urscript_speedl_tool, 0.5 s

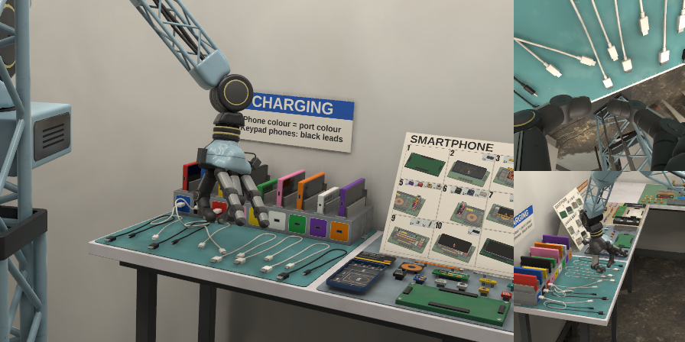R -67 416 1490, -7 97 -24, 61 -15 -78, 18, tips 0 -22 158, 30 124 157, 0 20 160, -30 125 157. Camera 495, 1 20 98, 100 -5 0

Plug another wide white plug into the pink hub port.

speedl(in_tool([-0.009, 0.046, 0.060, -0.10, -0.25, -0.77]), a=5)
rq_move(224)
set_thumb([0.000, 0.000, 0.000])
set_index([0.000, 0.000, 0.000])
set_middle([0.000, 0.000, 0.000])
set_ring([0.000, 0.000, 0.000])
